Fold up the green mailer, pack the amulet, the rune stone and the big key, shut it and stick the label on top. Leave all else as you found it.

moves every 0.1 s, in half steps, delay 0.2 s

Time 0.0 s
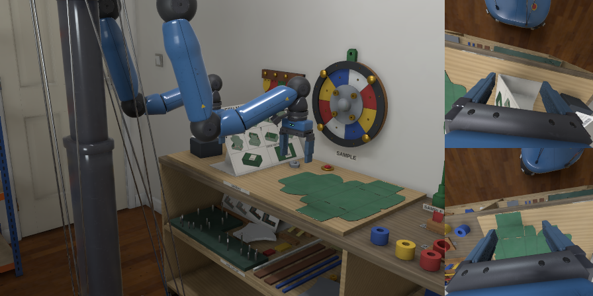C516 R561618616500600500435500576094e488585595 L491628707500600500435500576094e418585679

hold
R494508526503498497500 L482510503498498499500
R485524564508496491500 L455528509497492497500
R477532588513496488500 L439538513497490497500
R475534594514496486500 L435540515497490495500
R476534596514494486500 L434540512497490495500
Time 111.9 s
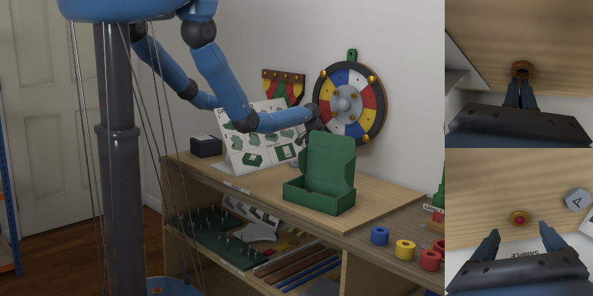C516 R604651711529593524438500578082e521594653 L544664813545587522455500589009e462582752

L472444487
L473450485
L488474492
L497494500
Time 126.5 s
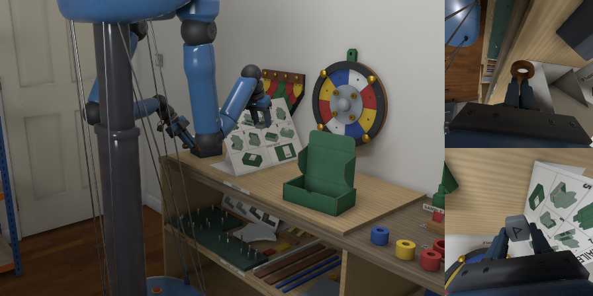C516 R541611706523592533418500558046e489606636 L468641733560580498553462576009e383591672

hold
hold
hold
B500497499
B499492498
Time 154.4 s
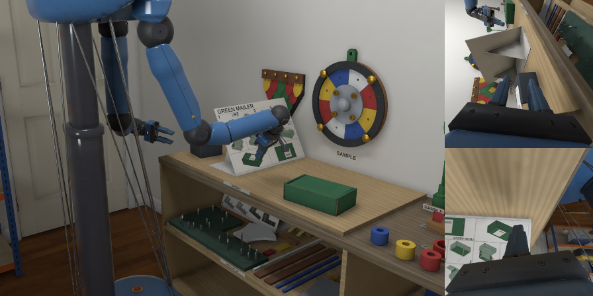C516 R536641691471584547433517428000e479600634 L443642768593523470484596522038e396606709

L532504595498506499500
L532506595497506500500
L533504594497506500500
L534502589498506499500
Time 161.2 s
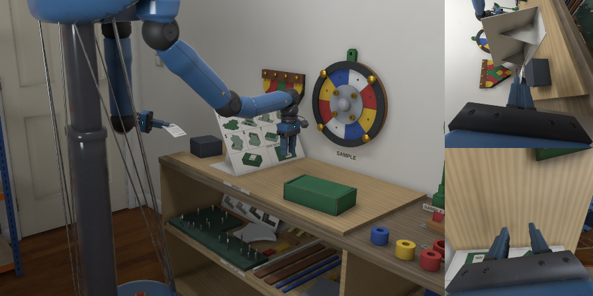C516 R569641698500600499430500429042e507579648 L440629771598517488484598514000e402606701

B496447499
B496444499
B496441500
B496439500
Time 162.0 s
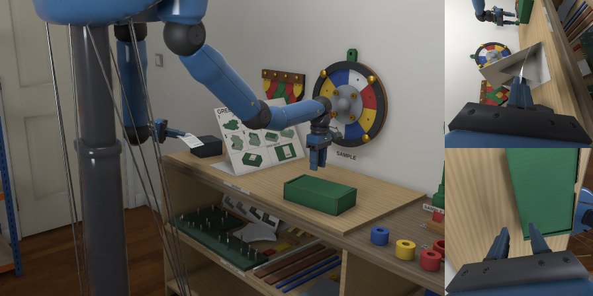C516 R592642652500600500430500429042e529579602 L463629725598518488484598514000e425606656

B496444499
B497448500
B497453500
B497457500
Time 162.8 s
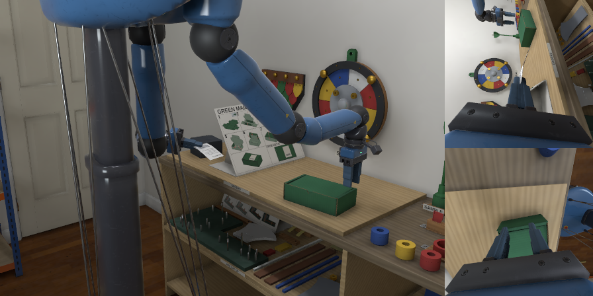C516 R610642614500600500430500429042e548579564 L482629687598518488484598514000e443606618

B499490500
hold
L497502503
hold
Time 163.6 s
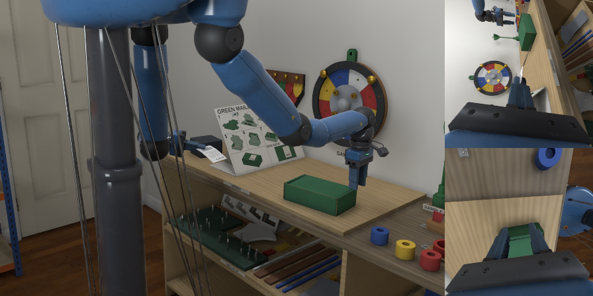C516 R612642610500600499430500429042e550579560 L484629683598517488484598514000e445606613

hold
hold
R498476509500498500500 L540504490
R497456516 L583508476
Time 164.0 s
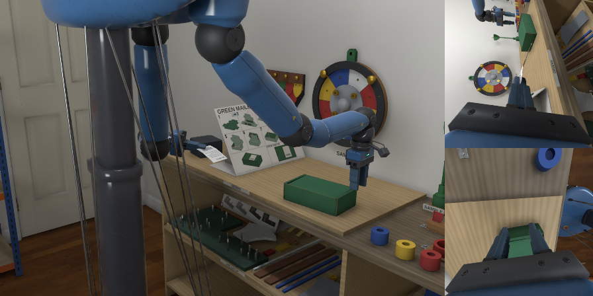C516 R612642610500600500430500429042e550579560 L484629683598518488484598514000e445606613

R500466513500498500500 L597508470
L595506468
L595506465
L592504463501502498500
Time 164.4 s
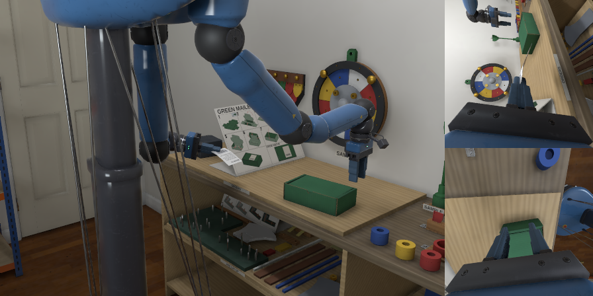C516 R612635612500600500431500428042e550578561 L503631677598518488484598514000e445606606

L591502462
L591502462
L592502460
L592502460
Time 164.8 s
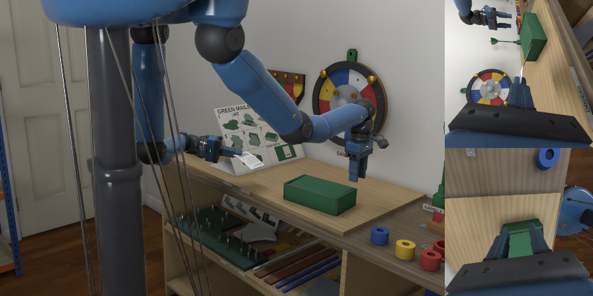C516 R612635612500600499431500428042e550578561 L524632669598517487485598514000e442606602

L593502458
L592500460498500499500
L590500459
L592502460
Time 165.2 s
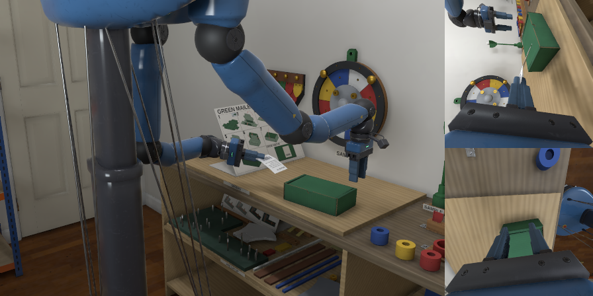C516 R612635612500600499431500428042e550578561 L544633660598517487485598514000e440606605

L592502460
L592502460500502500500
L593502458
L588502462
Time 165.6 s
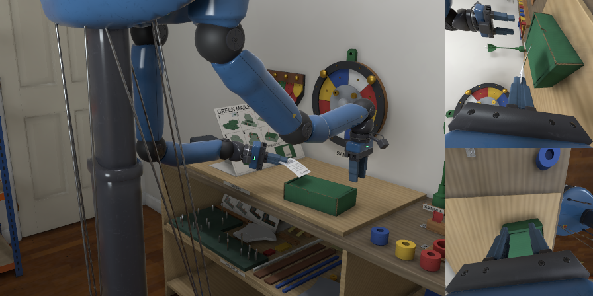C516 R612635612500600499431500428042e550578561 L565633651598517486485598514000e445606612

L552500476
L516498493
hold
hold
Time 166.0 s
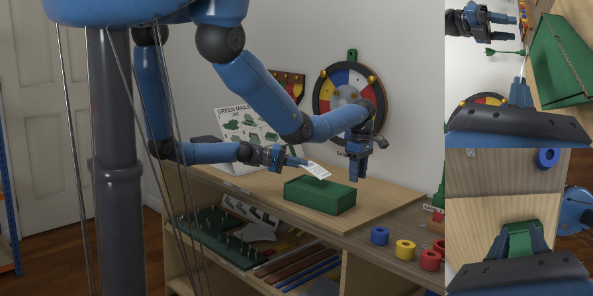C516 R612636612500600499431500428042e550578561 L577634646598517486485598514000e451606616

L498500499
hold
hold
hold
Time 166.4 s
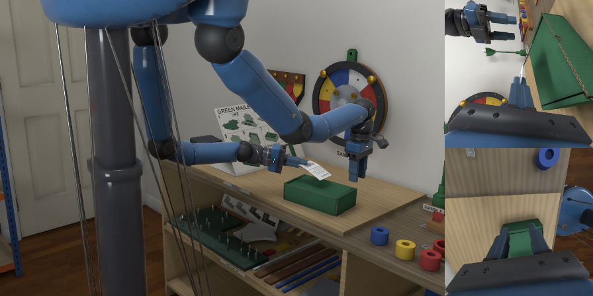C516 R612635612500600500431500428042e550578561 L576634646598517486485598514000e451606616

hold
R500500500 L500498500
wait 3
R474502525 L505524497
R447504550 L508548494
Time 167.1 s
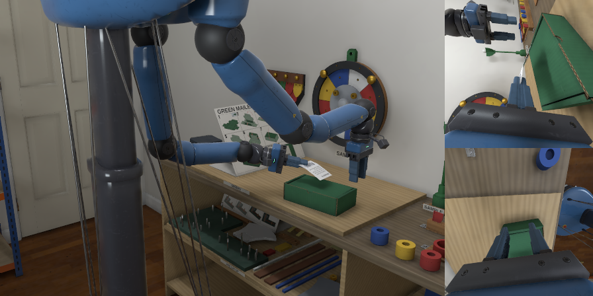C516 R612636612500600500431500428042e550577561 L577633646598517486485598514000e451606616

R437506559 L503546497
R438506560 L499534502503500500500
R438506557 L496530502
R442510553 L496528502500500500500
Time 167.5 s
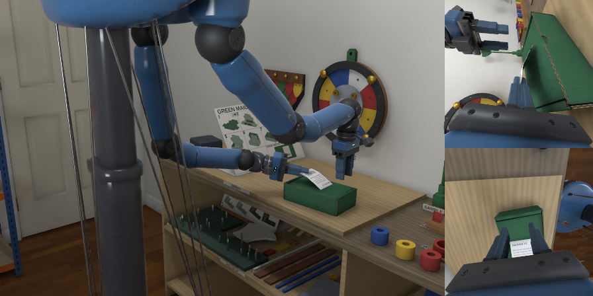C516 R600637624500600499431500428042e544579567 L578643645598517486485598515000e454606618

R456534539 L497516503
R474554525503500500500 L499504502
R488554511
R496542505 L501498498500500500517
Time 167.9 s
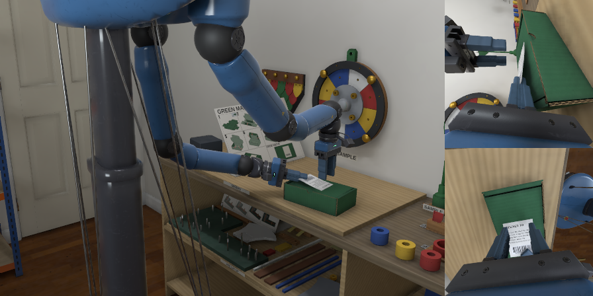C516 R590644633500600500431500428042e540578571 L577647646598517486485598515000e455606618

R500528500 L501496498
R500520500 L501494498
R500514497
hold
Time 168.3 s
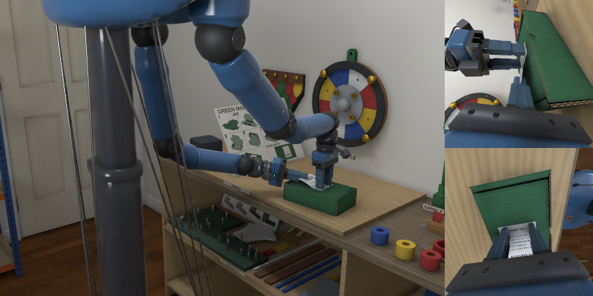C516 R590650634501600501431501428041e541577572 L577646646598517486486598515011e455605618

hold
L499502502
L483500504
L467496508
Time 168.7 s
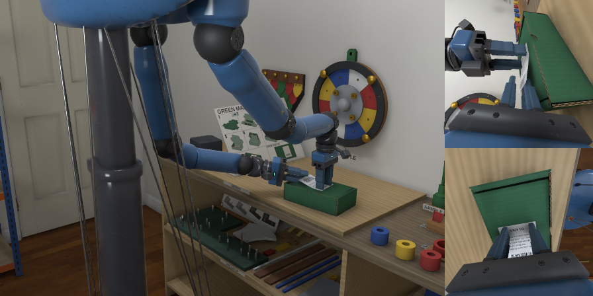C516 R590650634501600501431502428041e540577571 L577645645598516486486598515017e455606618

L453486509
R500508497 L443478512
R500488497 L434472512
R496466502 L430468511
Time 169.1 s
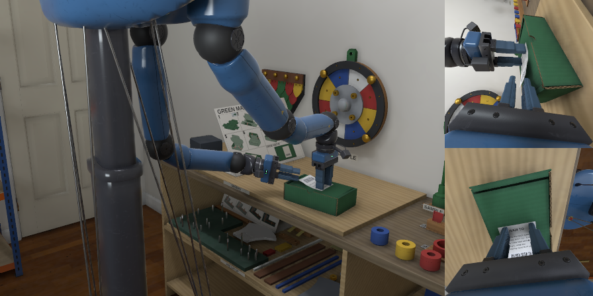C516 R590650634501600501431502428041e540577571 L566643647598517486485598515017e447606614

R479468519 L426464510
R461488533 L428466507500500500530
R471512525 L455478504
R489528509
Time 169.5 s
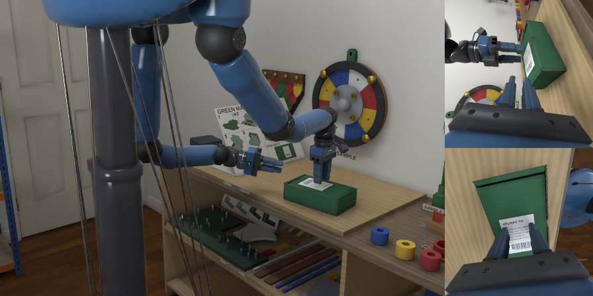C516 R585646638500600501431501428042e538577573 L551635649597517486485598515017e437605605

R502532501 L502500501
R503524500 L504502501
R501514498
R500510497
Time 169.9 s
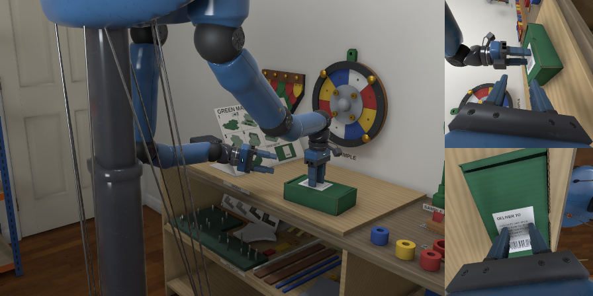C516 R584650639501600501431501428041e539576575 L549634650598517486485598515047e436605604

R500488497
R496466502
R480468520
R461490533
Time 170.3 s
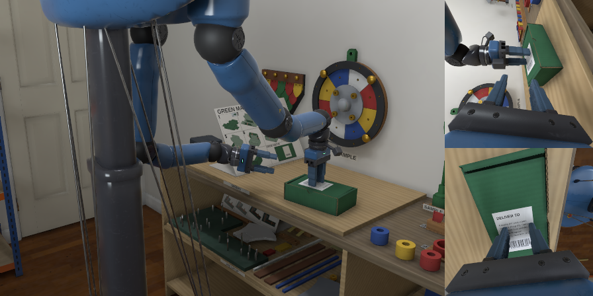C516 R584647639501600501431501428042e538577574 L549635650598517486485598515047e436605604

R471514525
R489528509
R500530500
R503522500
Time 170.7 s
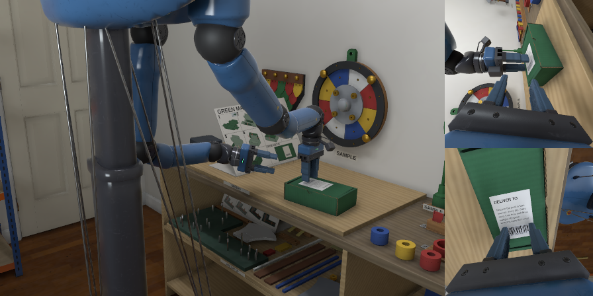C516 R578649644500600500431500428042e536574578 L549634650598517486485598515047e436605604

R501514498
R500510497
R500488497
R502464491
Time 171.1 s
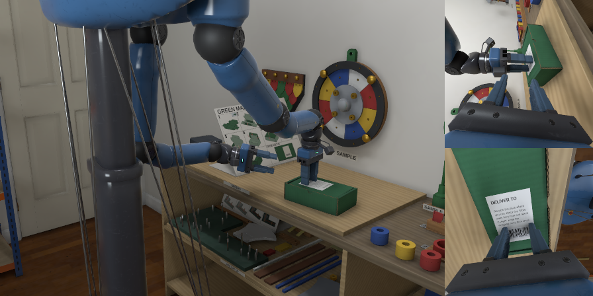C516 R579650644501600501431502428042e536574578 L548634649598517486485598515047e436605604

R509452465
R513456432
R515460418
R518462418
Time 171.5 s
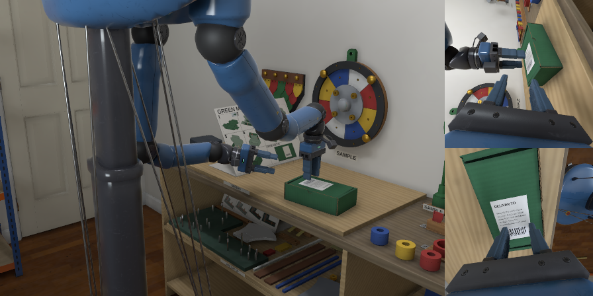C516 R580642637500600501431501428042e535582571 L549635650598517486485598515047e436605604

R519464419
R517466425
R510478454
R503492484
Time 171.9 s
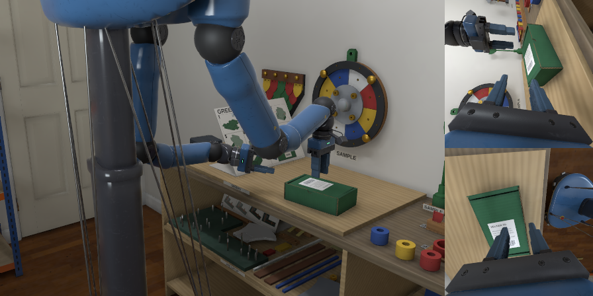C516 R584634620500600501431501428042e533590559 L549635650598517486485598515047e436605604

hold
hold
R500500500
hold
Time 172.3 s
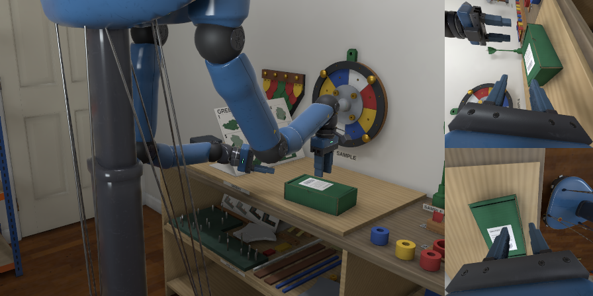C516 R584633618500600501431501428042e533590558 L549635650598517486485598515047e436605604

hold
hold
hold
hold
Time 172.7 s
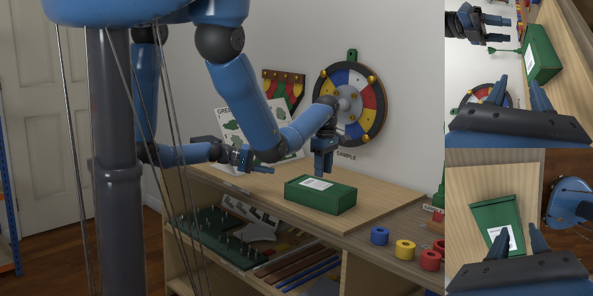C516 R585633618500600500431501428042e533590558 L549635650598517486485598515047e436605604

hold
hold
hold
hold
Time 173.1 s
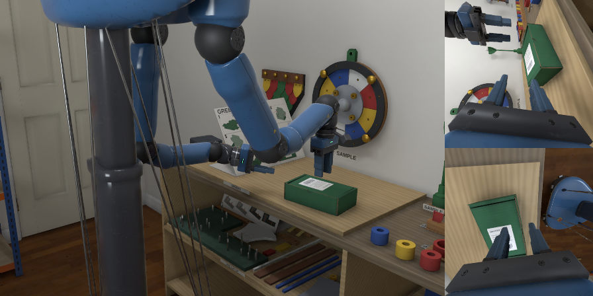C516 R585633618500600500431501428042e533590558 L549635650598517486485598515047e436605604

done
